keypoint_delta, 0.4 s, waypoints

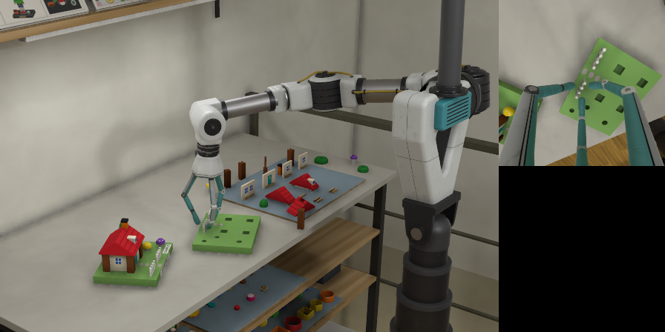R -118 955 1975, -4 100 1, 99 4 -16, 31, tips 0 -22 200, 19 11 200, -19 11 200. Base. Camera 1001, 0 37 93, 100 0 0

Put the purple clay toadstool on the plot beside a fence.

R592454607504499495496499505t500500500i500500500m500500500 B500500500
